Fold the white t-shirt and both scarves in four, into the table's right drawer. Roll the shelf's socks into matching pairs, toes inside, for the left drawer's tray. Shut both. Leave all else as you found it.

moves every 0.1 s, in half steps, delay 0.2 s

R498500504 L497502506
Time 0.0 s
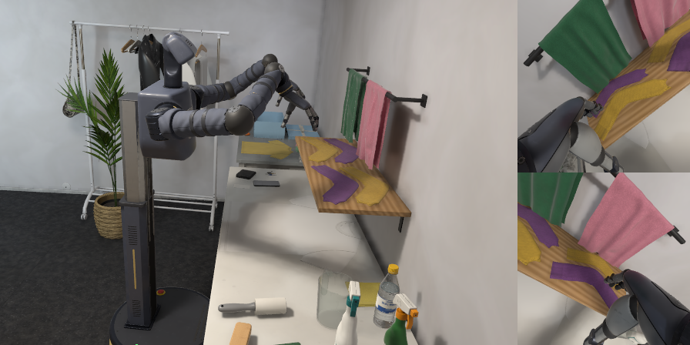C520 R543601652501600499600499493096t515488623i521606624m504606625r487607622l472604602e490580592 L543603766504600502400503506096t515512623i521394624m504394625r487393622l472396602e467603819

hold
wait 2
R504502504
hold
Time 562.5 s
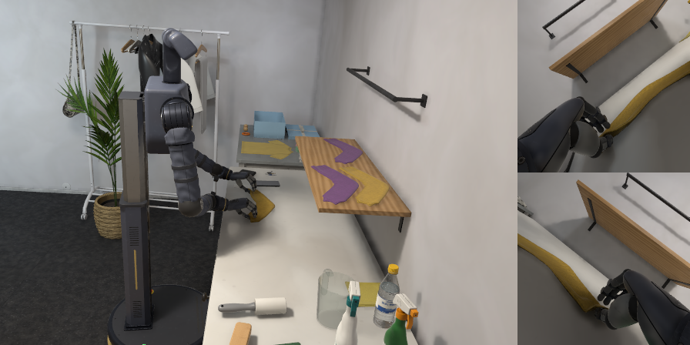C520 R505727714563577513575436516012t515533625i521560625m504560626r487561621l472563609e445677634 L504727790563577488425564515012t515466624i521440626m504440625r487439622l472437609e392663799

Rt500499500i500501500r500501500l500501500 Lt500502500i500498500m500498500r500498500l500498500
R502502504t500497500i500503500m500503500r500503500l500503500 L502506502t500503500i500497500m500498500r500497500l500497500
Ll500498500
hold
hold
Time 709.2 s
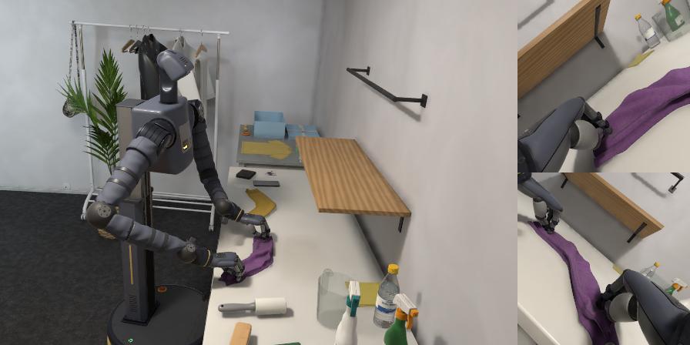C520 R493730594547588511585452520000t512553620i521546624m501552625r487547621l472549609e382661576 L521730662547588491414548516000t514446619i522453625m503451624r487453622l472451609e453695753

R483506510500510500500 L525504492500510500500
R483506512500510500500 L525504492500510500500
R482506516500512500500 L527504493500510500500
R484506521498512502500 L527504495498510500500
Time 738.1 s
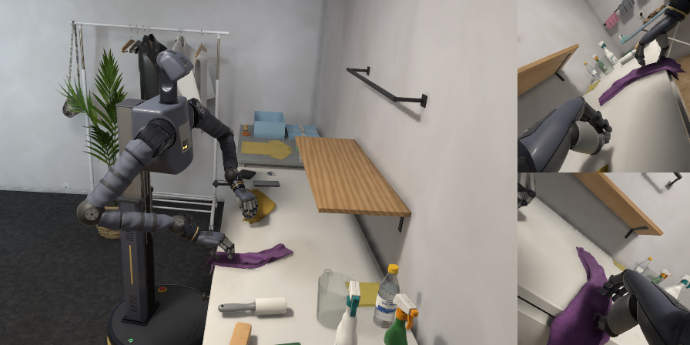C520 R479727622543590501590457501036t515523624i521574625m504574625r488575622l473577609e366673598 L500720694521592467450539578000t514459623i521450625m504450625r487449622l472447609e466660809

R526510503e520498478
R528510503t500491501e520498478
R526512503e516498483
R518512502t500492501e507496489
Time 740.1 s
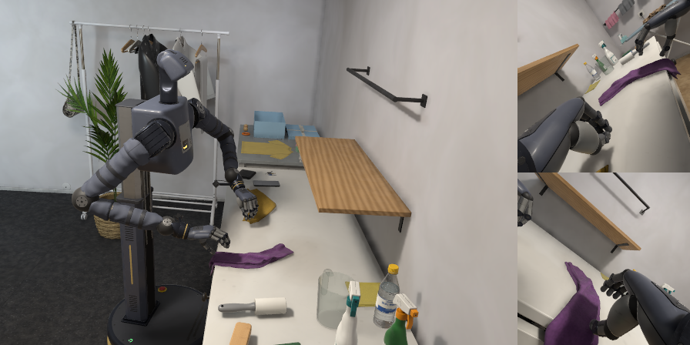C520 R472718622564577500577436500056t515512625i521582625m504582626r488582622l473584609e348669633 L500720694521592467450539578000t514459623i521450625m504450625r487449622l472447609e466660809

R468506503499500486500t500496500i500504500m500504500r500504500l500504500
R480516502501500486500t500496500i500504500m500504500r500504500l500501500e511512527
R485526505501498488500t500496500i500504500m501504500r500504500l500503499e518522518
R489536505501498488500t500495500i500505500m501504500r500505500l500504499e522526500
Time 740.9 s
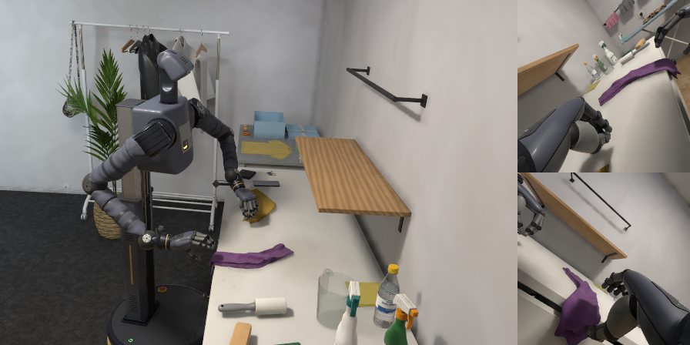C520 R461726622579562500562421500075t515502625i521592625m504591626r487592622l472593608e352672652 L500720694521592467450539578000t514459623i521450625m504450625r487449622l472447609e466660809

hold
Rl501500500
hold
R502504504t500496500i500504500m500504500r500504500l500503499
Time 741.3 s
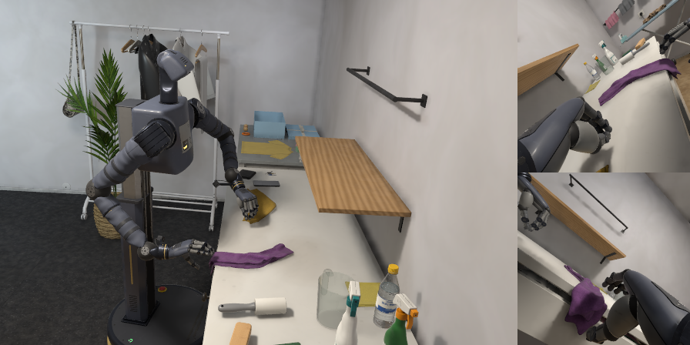C520 R460732622581558500558419500080t515499625i521594625m504594625r487595622l472595607e354674651 L500720694521592467450539578000t514459623i521450625m504450625r487449622l472447609e466660809

R505514509500500498500e509514469
R511526513500500496500t500495500i500505500m500505500r500505500l499505498e516522463
R515528513500500496500t500496500i500504500m500504500r500504500l500504498e522526464
R517524512498500496500t500496499i500504500m500505500r500505500l500504498e523524466
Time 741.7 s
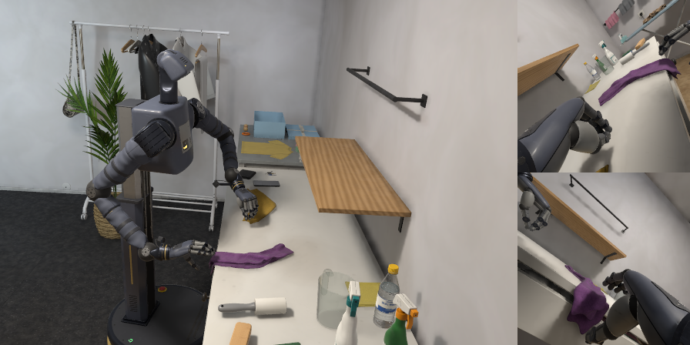C520 R461734623582557500557418500088t515495625i522598625m504598626r487599622l472598606e355676649 L500720694521592467450539578000t514459623i521450625m504450625r487449622l472447609e466660809

R517516510498500496500t500497499i499503500e519520468
R520510506m500503500l500502499e517518466
R524506504500500498500r500501500e514516459
R530502505t500499500i500502500r500501500e515516453
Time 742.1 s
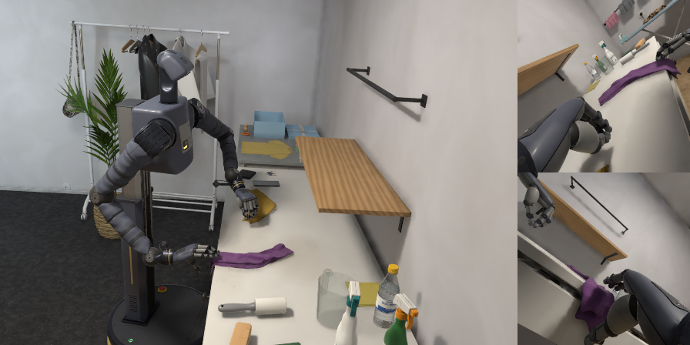C520 R465738624584555500555416500096t515491624i521602625m504603626r487603622l472602604e358679646 L500720694521592467450539578000t514459623i521450625m504450625r487449622l472447609e466660809

R532502505e515514451
R532502503t500499500l500501500e515514451
R528502503e516512457
R522502502e514510463
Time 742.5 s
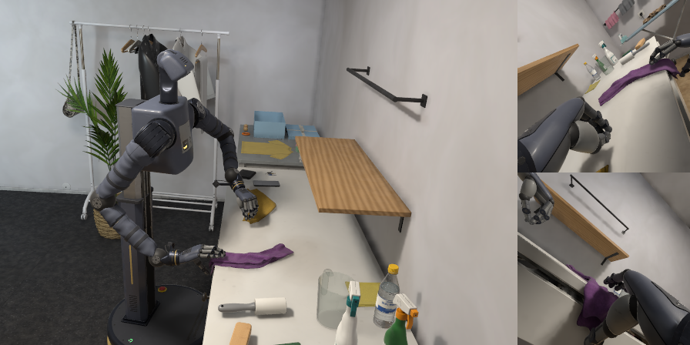C520 R472738624584554500554416500096t515490624i521603625m504604626r487604622l472602603e361682641 L500720694521592467450539578000t514459623i521450625m504450625r487449622l472447609e466660809

R514500501e509506465
R504500504t500502501i500498501m500499500r500499500l499500500e501502468
R496492504e495496473
R490488503t501499500i500496501m500497500r500497500l499499500
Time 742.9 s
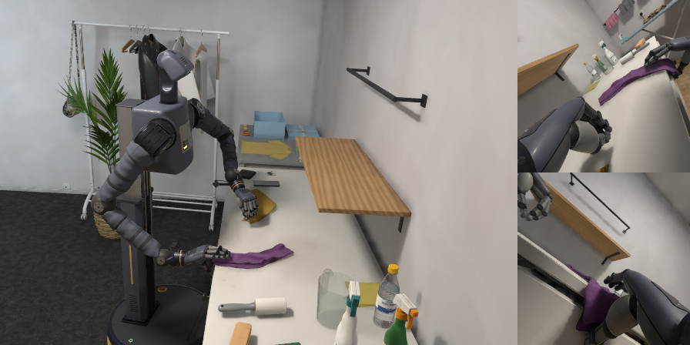C520 R475737624584554500554416500096t515489623i521604625m504604626r487604622l473601604e362683638 L500720694521592467450539578000t514459623i521450625m504450625r487449622l472447609e466660809

R488488503t500505501i500495501m500499500r500493500l500497501
R488492503t500516503i500491501m500496500e491490469
R486494503t500505501i500499500m500501500r500497500l500501500e489490465
R486496503t500512502i500496501m500496500r500498500l499502499e491490465
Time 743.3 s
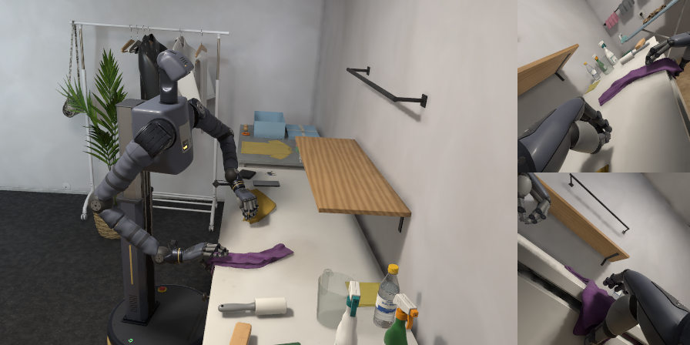C520 R473735624584554500554416500089t515495625i521597626m504601626r487598622l473595607e359680637 L500720694521592467450539578000t514459623i521450625m504450625r487449622l472447609e466660809

R486496503t500496499i500501499e491490467
R486494503t500498499m500496500r500496500l500498501e491490467
R488494503t500496498i500501499m500496500l500498501e491490467
R488494503t500500499i500498500m500496500r500495500l500495502e493490467
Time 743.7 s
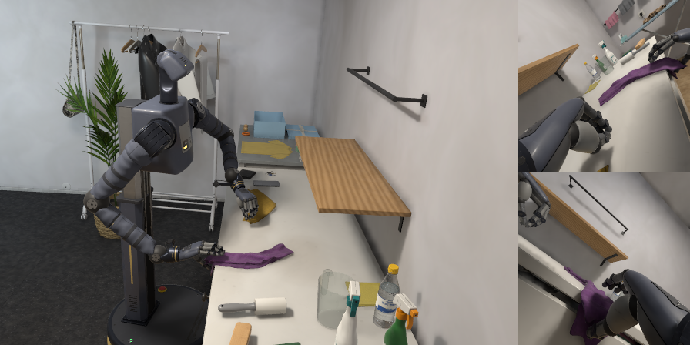C520 R469733624584554500554416500082t515500626i521595626m504598626r487596622l472596606e356678634 L500720694521592467450539578000t514459623i521450625m504450625r487449622l472447609e466660809

R488496503t500502500i500496500m500496500r500496500e495490473
R490496503t500504500i500492500m500495500r500495500l500496501e494492477
R494494503i500497500m500495500r500496500e496494480
R494494503t500507500i500497500m500495500r500495500l499497500e496494480
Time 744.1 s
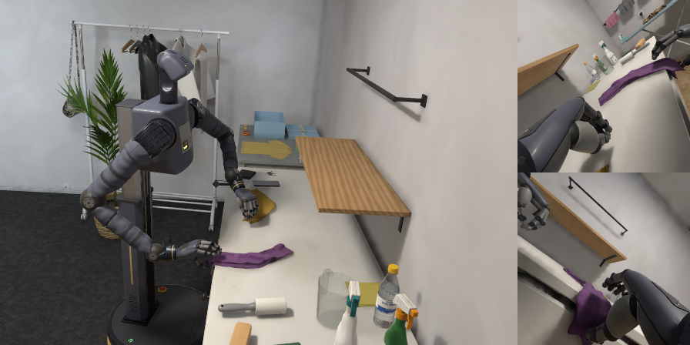C520 R467732624584554500554416500077t515500625i521591626m504593626r487590622l473588609e354676633 L500720694521592467450539578000t514459623i521450625m504450625r487449622l472447609e466660809

R496496504t500508500i500497500m500495500r500495500l499499499e498494480
R496496504i500493500m500495500r500495500l499500499e498496478
R498496504t500503500i500492500m500495500r500495500l499503498e498496478
R500496504t500505500m500495500r500495500l499499498e500498478
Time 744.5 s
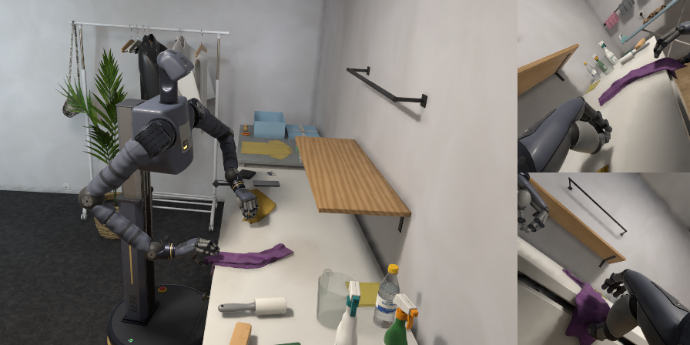C520 R466730624584554500554416500063t515509625i521586626m504586626r487584622l474582611e353674633 L500720694521592467450539578000t514459623i521450625m504450625r487449622l472447609e466660809

R500496502t500503500i500496500m500495500r500495500l499497498e502498478
R500498502t500506500i500495500m500495500r500495500l499507498e502498478
R502500504500500502500t500503500i500495500m500495500r500495500e502500478
R506502505t500507500i500495500m500494500r500495500l500509499e504502478
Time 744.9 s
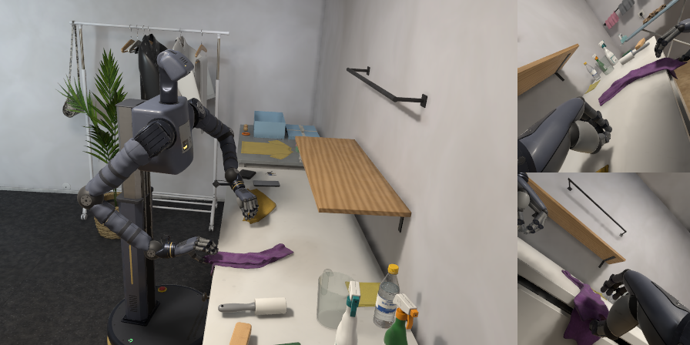C520 R466729624584554500554416500052t515513625i521579626m504580626r487578622l473582610e352674633 L500720694521592467450539578000t514459623i521450625m504450625r487449622l472447609e466660809

R510502503500500504500t500504500i500494500m500494500r500495500e506502476
R510500503t500508500i500494500m500494500r500495500e506502476
R510500503500498502500t500505500i500494500m500494500r500495500e504502476
R508502503500500502500t500505500i500493500m500494500r500495500e504502476
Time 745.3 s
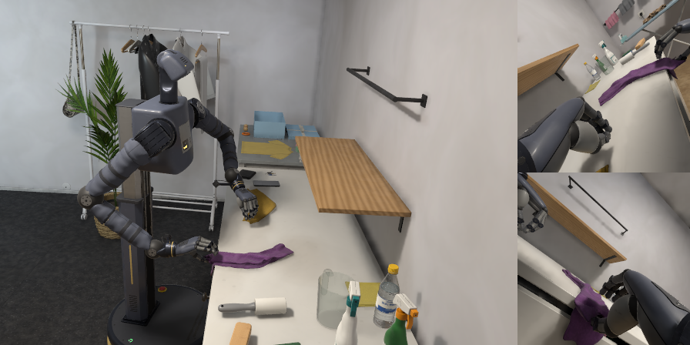C520 R467729624583556500556417500039t515519625i521572626m504573626r488572622l473591609e353674632 L500720694521592467450539578000t514459623i521450625m504450625r487449622l472447609e466660809

R504502502500500502500t500505500m500494500r500495500e502500476
R502502504500500502500t500505500i500494500m500494500r500495500
R502502504500500502500t500506500m500495500r500496500
R502502504500500502500t500506500i500495500m500494500r500495500
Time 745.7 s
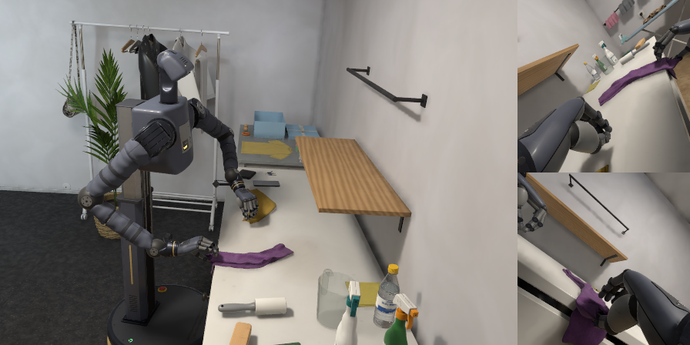C520 R468729624582557500557418501025t515525625i521565626m504566626r488566622l473591609e353674632 L500720694521592467450539578000t514459623i521450625m504450625r487449622l472447609e466660809

R502502504500500502500t500506499
R502502502500500502500t500505499i500496499m500495499r500495500
R500504502t500507498i500495498m500498499r500493500l500499500
Rt502521492i500488495m500494497r500493500l500498501
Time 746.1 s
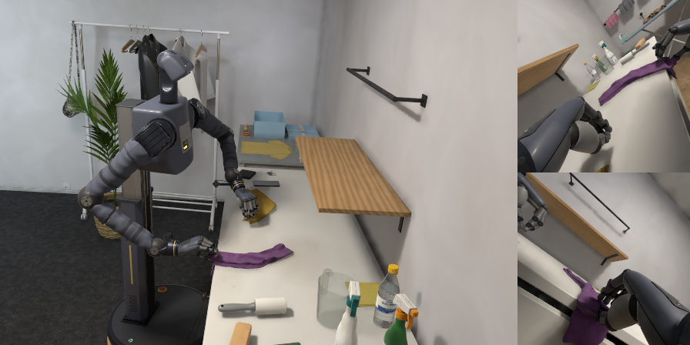C520 R469729624581558500558419500013t516532624i521560626m504560626r488561622l472591609e353674632 L500720694521592467450539578000t514459623i521450625m504450625r487449622l472447609e466660809

R498504504t504533484i499482492m500492496l500497501
R498506504t504532482i499482492m500491496l500497501
R498506504l500499500
Rl500499500 Li500502500
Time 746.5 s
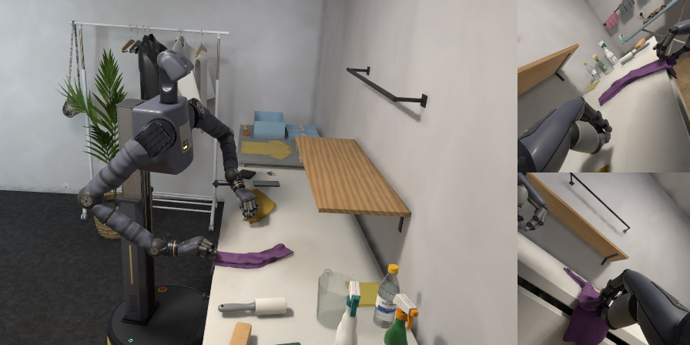C520 R468729624581558500558419500000t515541622i519555624m504557624r488554622l472588610e353674632 L500720694521592467450539578000t514459623i521450625m504450625r487449622l472447609e466660809

Rt506530483i502481492m501492496r500499500
Ri503480492l500499500
Rt505530483i500480491m501491496r500498500
Rm500489496
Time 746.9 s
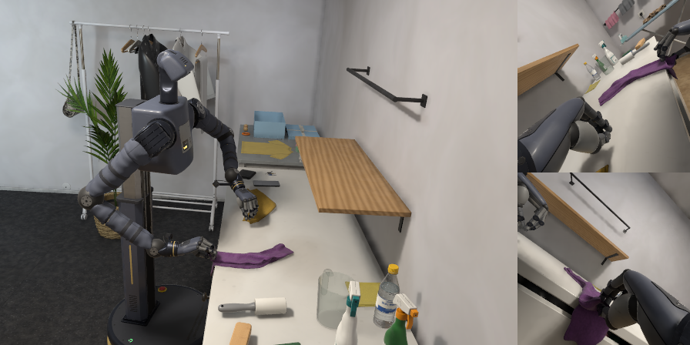C520 R468730624581558500558419500000t515544620i525554624m504557624r488553622l472587610e353674632 L500720694521592467450539578000t514459623i522450626m504450625r487449622l472447609e466660809

Ri498480491l500499500
hold
Rt507528484r500499500
Ri496480490m502489495r500498500
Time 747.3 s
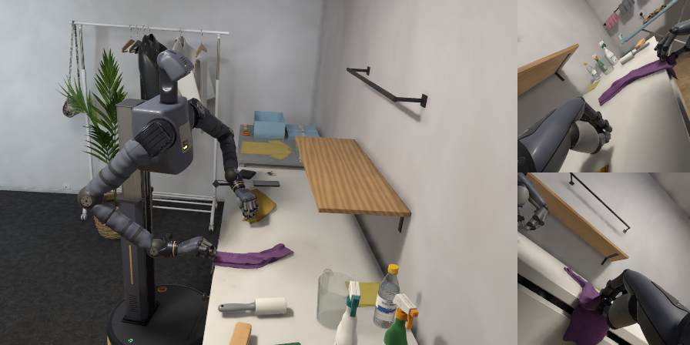C520 R468730624581558500558419500000t514544620i523554625m503557625r488552622l472585610e353674632 L500720694521592467450539578000t514459623i522450626m504450625r487449622l472447609e466660809

Ri495481491l500499500 L504502500
Rt505521490i496485493m501491496r500501500l500493501 L515498489
R502500502t503503500i498497498m500498499r500507500l500486501 L526492476496498500500
R504498502t501490503i498505500m500503500r500508500l500484500 L533490469496498498500
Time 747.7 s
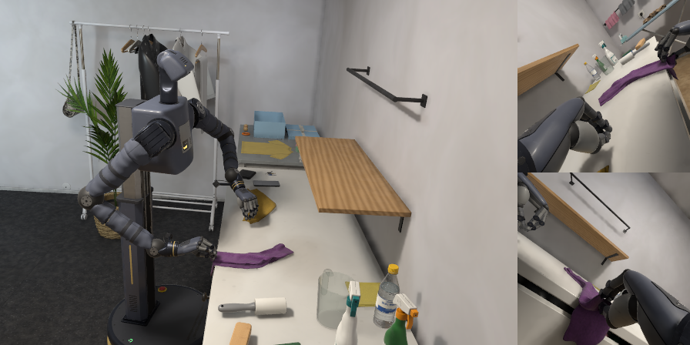C520 R468730624581558500558419500000t514545621i523554625m504557625r488551622l472583610e353674632 L501720693521592467450539578000t514459623i522450626m504450625r487449622l472447609e467660808

Rt502487504i499506500m501504500r500509500l500488500 L533490467496498498500e554518445
R502500504t502483503i499508500m500506499r500507500l500494499 L533492467t501498499
Rt501490502m500505500r500505500 L533494469498498498500
Rt500494500i500505500m500505500r500506500l501502499 L533494467496498498500i499503499
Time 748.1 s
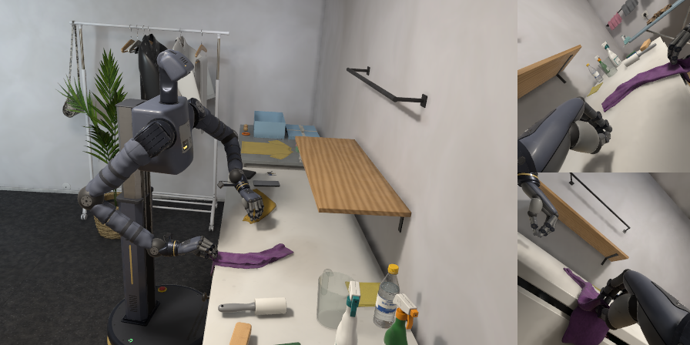C520 R469729624581558500558419500013t515533624i521561625m504561625r488561622l472567610e353674632 L508717686523591466450541576000t514459623i522450626m504450625r487449622l472447609e474662802

R500500504t500497500i500504501m500504501r500505500l501503499 L534496465
Rt500496499i500504500m500505500r500506500l500505500 L534498465496498500500
Rt500497500l500504500 L534500465t501497500
R500502502t500496500i500504500m500505500r500505500l500505500 L534502461498498498500i500502499
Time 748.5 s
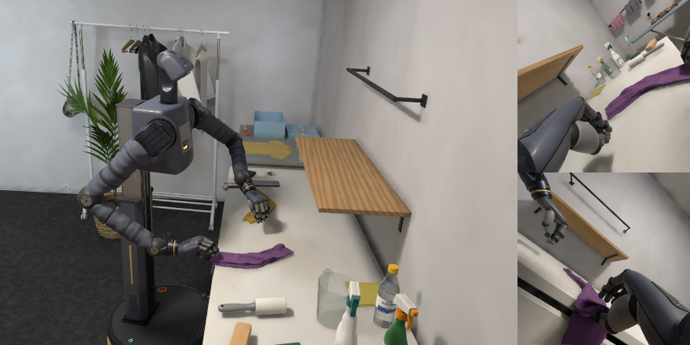C520 R469729624581558500558419500026t515526624i521567626m504567625r488567622l473569609e353674632 L515715678524590464449543575000t514459623i521450626m504450625r487449622l472447609e479664795

R498502502t500496500i500504500l500504500 L536504457498498498500
R496502502t500495500i500505500m500505500r500504500l500504500 L539504454496498498500
R494504503m500503500l500503500 L541506450
R490504503t500496500i500504500m500504500r500504500l500504500 L541508446t501498499e543508410
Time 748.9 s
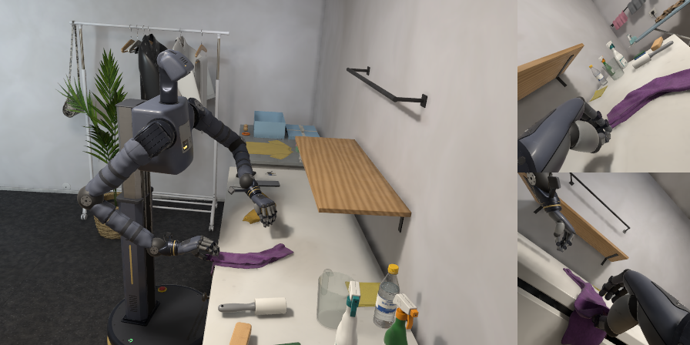C520 R468729624581558500558419500035t515522624i521572625m504572625r488572622l472575609e352674632 L522715668525589463449545574000t514458624i522449625m504450625r487449622l472447609e484666786

R488504503t500496500i500504500m500504500r500504500l500504500 L541508446498498498500e541506408
R488504503t500495500i500505500m500504500r500505500l500505500 L541508446
R488504503m500503500 L539510450
R488504503t500496500i500504500m500504500r500504500l500504500 L535510453496500498500
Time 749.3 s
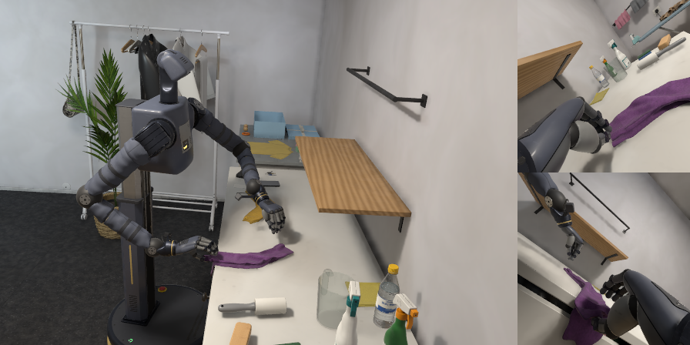C520 R466729624581558500558419500045t515517624i521577625m504577625r488577622l472579609e351673632 L531717656526589463449546573000t514458623i522450625m504450625r487449622l472447609e490668773

R490504503t500497500i500503500r500503500 L530512461
R490504503t500496500i500504500m500505500r500505500l500504500 L523512470498498500500
R490504503m500503500 L518512478498498500500
R492504503t500496500i500504500m500504500r500504500l500504500 L511514487498498498500
